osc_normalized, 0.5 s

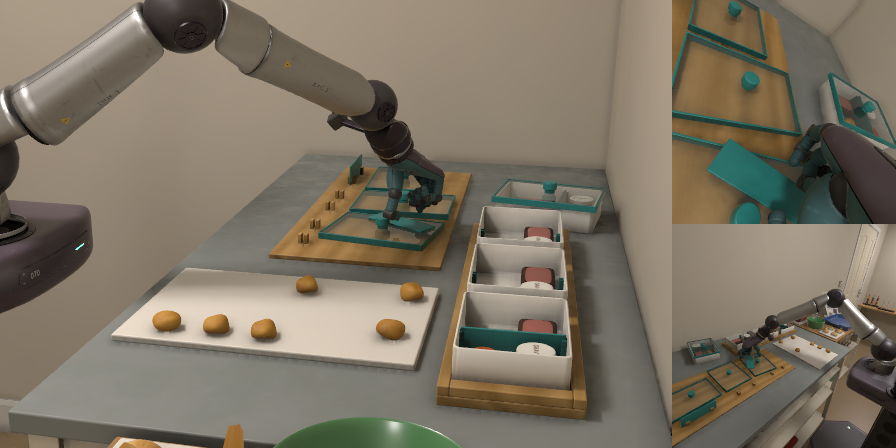R 594 404 881, 0 0 -100, 51 86 0, 30, tips 16 16 107, 16 78 107, 6 44 75, -10 40 66, -21 39 59. Base. Camera 800 -1045 1322, -21 93 -30, 97 22 0

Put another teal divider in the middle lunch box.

[0.003, -0.001, -0.072, 0.000, 0.000, 0.000, 0.37, 0.000, 0.000, 0.000, 0.000, 0.000, 0.000, 0.000, 0.000, 0.000, 0.000, 0.000, 0.000, 0.000, 0.000, 0.000, 0.000, 0.000, 0.000]
